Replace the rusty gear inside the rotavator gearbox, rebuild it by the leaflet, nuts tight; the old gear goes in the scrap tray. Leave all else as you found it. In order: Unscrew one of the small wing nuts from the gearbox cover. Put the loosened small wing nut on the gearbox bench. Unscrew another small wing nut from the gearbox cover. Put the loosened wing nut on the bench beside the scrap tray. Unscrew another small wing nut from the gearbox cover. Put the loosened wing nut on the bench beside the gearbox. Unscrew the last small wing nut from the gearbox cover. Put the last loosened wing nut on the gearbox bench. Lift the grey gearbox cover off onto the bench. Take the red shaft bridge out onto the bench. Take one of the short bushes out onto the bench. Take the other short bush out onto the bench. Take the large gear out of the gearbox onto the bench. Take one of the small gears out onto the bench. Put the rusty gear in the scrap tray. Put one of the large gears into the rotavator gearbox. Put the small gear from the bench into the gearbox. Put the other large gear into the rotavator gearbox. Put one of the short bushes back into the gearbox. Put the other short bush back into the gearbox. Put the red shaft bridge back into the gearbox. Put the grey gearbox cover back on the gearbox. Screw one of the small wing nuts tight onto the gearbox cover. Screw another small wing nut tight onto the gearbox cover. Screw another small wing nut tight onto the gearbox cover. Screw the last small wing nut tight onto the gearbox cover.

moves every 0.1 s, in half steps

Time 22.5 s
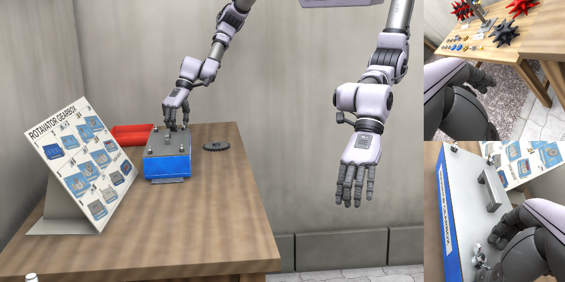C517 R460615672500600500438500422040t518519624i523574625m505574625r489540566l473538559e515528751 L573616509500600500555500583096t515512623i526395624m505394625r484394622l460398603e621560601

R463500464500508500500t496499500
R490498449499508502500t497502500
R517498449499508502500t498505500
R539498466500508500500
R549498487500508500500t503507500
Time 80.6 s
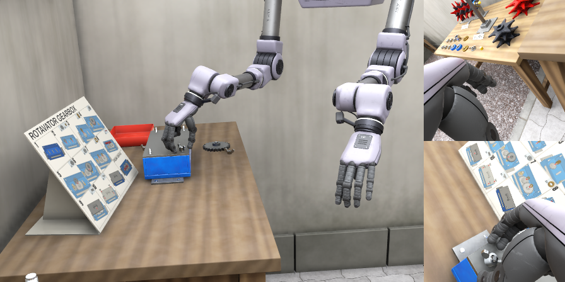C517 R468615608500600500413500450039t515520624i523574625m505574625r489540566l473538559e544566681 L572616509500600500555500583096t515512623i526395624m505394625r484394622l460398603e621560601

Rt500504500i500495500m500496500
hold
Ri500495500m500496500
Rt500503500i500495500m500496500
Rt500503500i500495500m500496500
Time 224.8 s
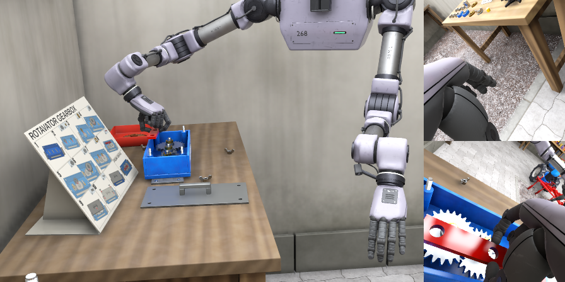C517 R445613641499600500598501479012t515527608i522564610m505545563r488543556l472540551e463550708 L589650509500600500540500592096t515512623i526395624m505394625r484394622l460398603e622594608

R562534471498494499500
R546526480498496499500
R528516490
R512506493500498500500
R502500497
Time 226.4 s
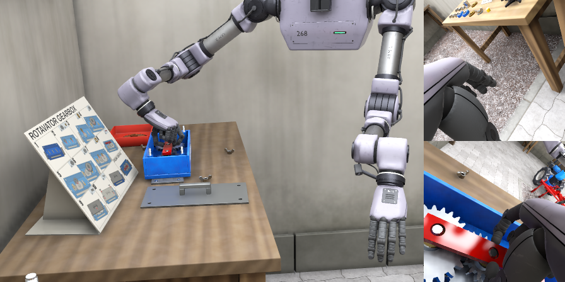C517 R454624636500600500598500483012t515527608i522564609m505545563r488543556l472540551e471564705 L589650509500600500540500592096t515512623i526395624m505394625r484394622l460398603e622594608

hold
L500500500
hold
R500504500t503512495i499488494l500501500
R500502500t501504499i500496499
Rt500499500i500500501l500499500
Ri500501500l500499500
Rt500499500i500501500
Rt500499500i500501499
Rt500497500i500503500
Rt500493501i501507500m500499503r500499503l500499502
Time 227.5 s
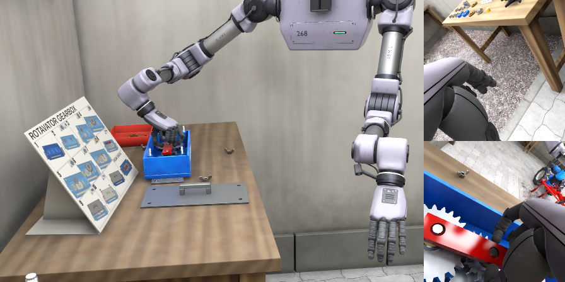C517 R454624636500600500598500482017t515524608i523568609m505545563r488543556l472539551e471564705 L589650509500600500540500592096t515512623i526395624m505394625r484394622l460398603e622594608

Rt501494500m500499507r500498506l500499505
Rt501498500m500499509r500497507l500499505
Ri500501500r500498506l500499505
Rm500500505r500499504l500499504
Rr500500503
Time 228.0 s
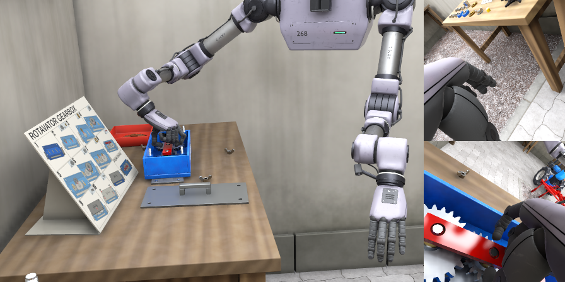C517 R454624636500600500598500482023t515520609i523573610m505543572r489540564l473537558e471564705 L589650509500600500540500592096t515512623i526395624m505394625r484394622l460398603e622594608

hold
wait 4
R500496500 L500498500
R500486500e500488500 L500488500e500488500
R500474500e501476498 L500474500e500474500
R500462500e501462498 L498460499e500462500
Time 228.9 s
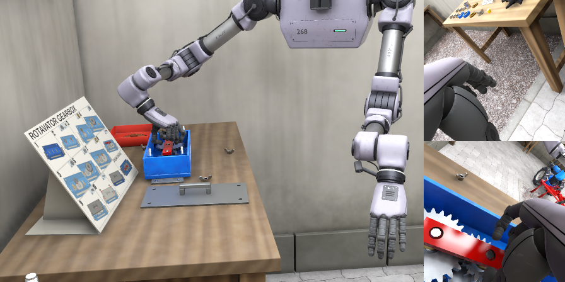C517 R454621636500600500598500483023t515520609i523573610m505543574r489540566l473537559e470561705 L589647509500600500540500592096t515512623i526395624m505394625r484394622l460398603e622591608

R500452500e497454501 L500452500e500458500
R500446500e495448504 L500446500e500456500
R499450502e497452501 L500452500e500456500
R500460500e500460500 L500460500e500458500
R500460500e501460498 L500460500e500458500
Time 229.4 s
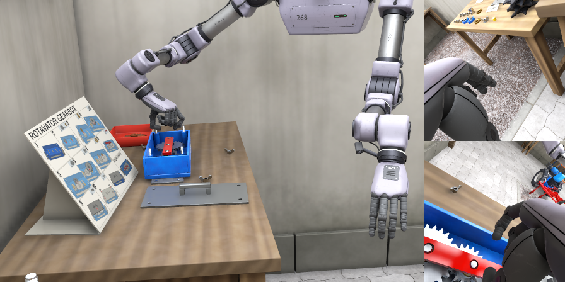C517 R454608636500600500598500482023t515520609i523573610m505543574r489540566l473537559e470549706 L589634509500600500540500592096t515512623i526395624m505394625r484394622l460398603e621580608

R500458500e501460498 L500458500e500458500
R500458500e500458500 L500458500e500456500
R500456500e500456500 L500456500e500458500
R500460500e500460500 L500460500e500458500
R500460500e501460498 L500460500e500458500
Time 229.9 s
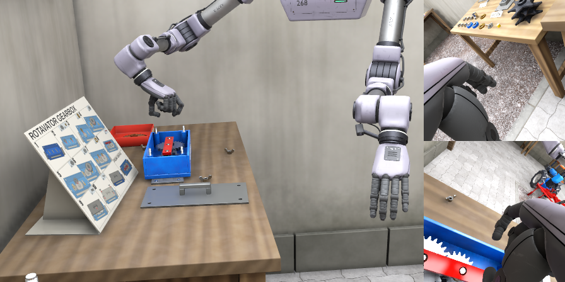C517 R454597636500600500598500482023t515520609i523573610m505543574r489540566l473537559e470537706 L589623509500600500540500592096t515512623i526395624m505394625r484394622l460398603e621568608

R500460500e501460498 L500460500e500458500
R500458500e500458500 L500458500e500458500
R500462500e501462498 L500462500e500458500
R500472500e506472494 L500472500e500460500
Le500476500
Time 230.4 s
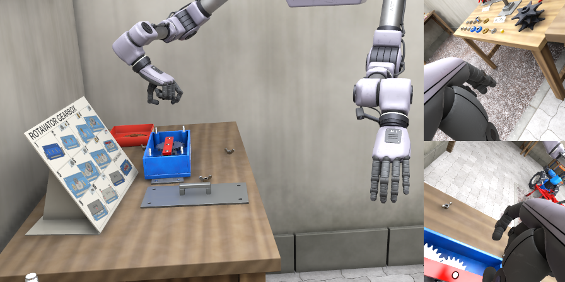C517 R454587636500600500598500483023t515520609i523573610m505543574r489540566l473537559e470527705 L589613509500600500540500592096t515512623i526395624m505394625r484394622l460398603e621557608

R502498501
hold
hold
hold
L500498500
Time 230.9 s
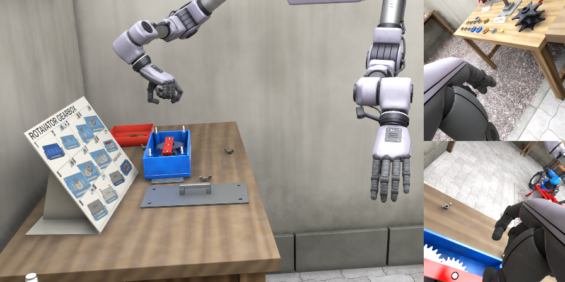C517 R454587636500600500598500482022t515520609i523573610m505543574r489540566l473537559e471527705 L589613509500600500540500592096t515512623i526395624m505394625r484394622l460398603e622556608

B499505491
B496514475
B494522460
B493526454
B494523458
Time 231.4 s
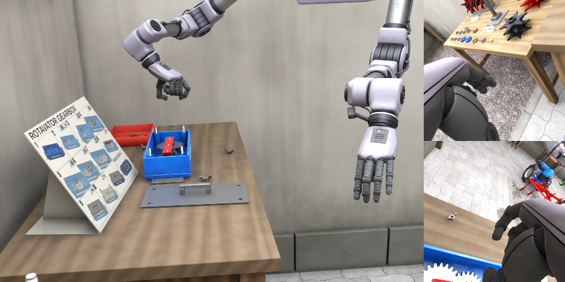C517 R460587649500600500596500473022t515520609i523573610m505543574r489540566l473537559e483527716 L581613509500600500549500587096t515512623i526395624m505394625r484394622l460398603e623556604

B496515473
hold
hold
hold
R500500500
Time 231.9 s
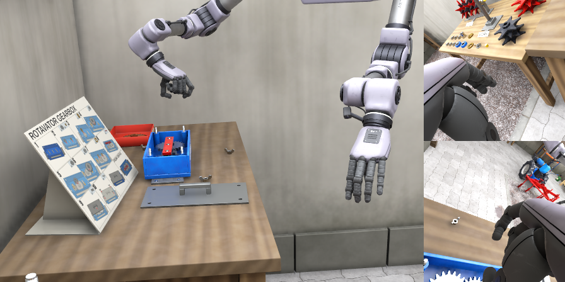C517 R463587655500600500595500468022t515520609i523573610m505543574r489540566l473537559e489527720 L577613509500600500553500585096t515512623i526395624m505394625r484394622l460398603e624556602

hold
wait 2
Rt500498503i500503505m500500504
Rt500490511i501513513m500504522
Rt499477515i502525515m500525543
Rt500473511i502524509m500549544
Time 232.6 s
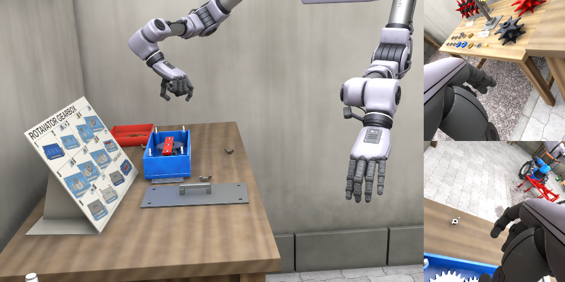C517 R463587655500600500595500468043t515510620i524588623m505548598r489540566l473537559e489527720 L578613509500600500553500585096t515512623i526395624m505394625r484394622l460398603e624556602

Rt500478503i502518501m500550528
Rm500537508
Rm500521500
hold
Rm500505500
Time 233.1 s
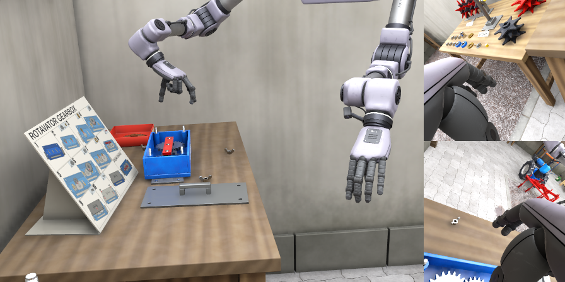C517 R463587655500600500595500468096t515488623i526606624m505605625r489540566l473537559e489527720 L578613509500600500553500585096t515512623i526395624m505394625r484394622l460398603e624556602

hold
hold
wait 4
R503504485500508500500t500502501i500497501m500497500
R506508468500516500500t500504501i500495501m500498500
R508510458500520500500m500495500
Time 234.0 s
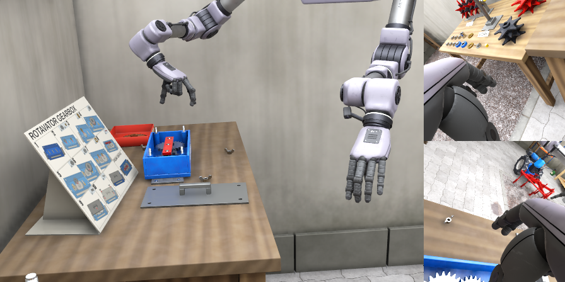C517 R463587652500600500593500463096t515490623i526603625m505605625r489540566l473537559e490529719 L577613509500600500553500585096t515512623i526395624m505394625r484394622l460398603e624556602

R508510458500520500500t500509502i500497501m500498500
R508512458500522500500t500503501i500498500m500499500
R509512456500522500500t500503500i500496500m500497500
R508510455499522502500t500502500i500496500m500495500
R508510455499520502500t500503500i500496500m500495500
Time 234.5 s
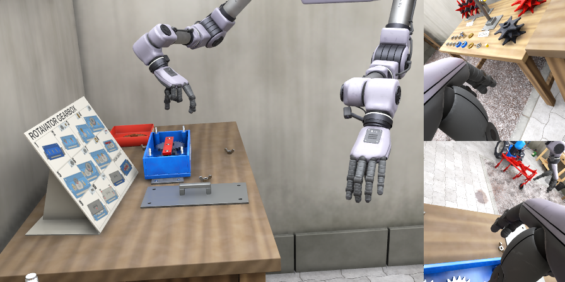C517 R466591639500600500583500444086t515497625i525597626m505599625r489540566l473537559e494537712 L578613509500600500553500585096t515512623i526395624m505394625r484394622l460398603e624556602

R508510458500520500500t500504500i500496500m500495500
R508510458500522500500i500496500m500495500
R508512458500522500500t500503500i500496500m500495500
R509512456499522502500t500503500i500496500m500495500
R509510456499522502500t500503500i500496500m500495500
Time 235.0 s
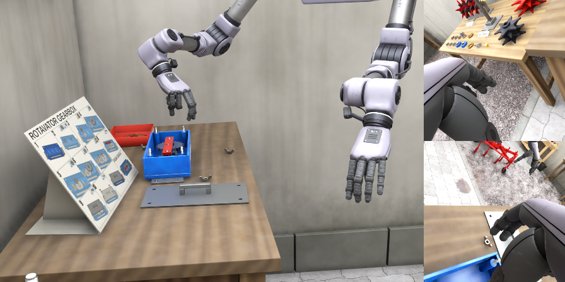C517 R468594627500600500570500428074t515502625i524590626m505591625r489540566l473537559e499544705 L578613509500600500553500585096t515512623i526395624m505394625r484394622l460398603e624556602

R509510456500520500500t500503500i500496500m500495500
R507512457500520500500t500503500i500496500m500495500
R508512455500522500500t500503500i500496500m500495500
R508510458499522502500t500503500i500496500m500495500
R508510458499520502500t500504500i500496500m500495500
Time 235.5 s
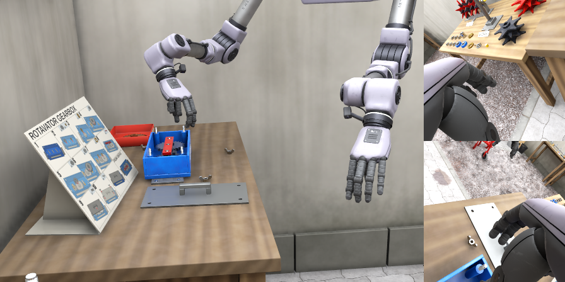C517 R470597616500600500555501416062t515506625i524584626m505584625r489540566l473537559e505550697 L578613509500600500553500585096t515512623i526395624m505394625r484394622l460398603e624556602

R508512458500522500500i500496500m500496500
R509512456500522500500t500504500i500495500m500496500
R510512459499522502500i500495500m500496500
R507514459499522502500t499505500i500495500m500495500
R506516461500520500500t499507500i500496500m500496500
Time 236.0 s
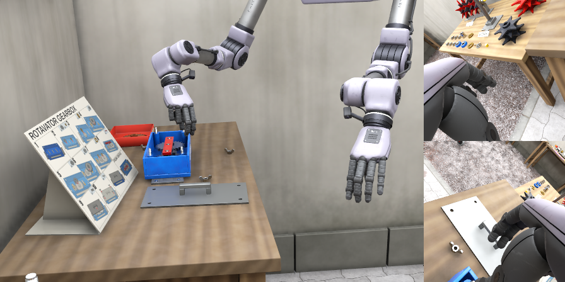C517 R472600606500600500538500408051t515511625i523577626m505578625r489540566l473537559e513555687 L578613509500600500553500585096t515512623i526395624m505394625r484394622l460398603e624556602

R506514461500520500500t500505500i500496500m500496500
R509516460500522500500t500504500i500496500m500496500
R509520460499520502500t500504500
R511528450499518502500t500505500
R512536437500516500500t500505499i500497499m500498499
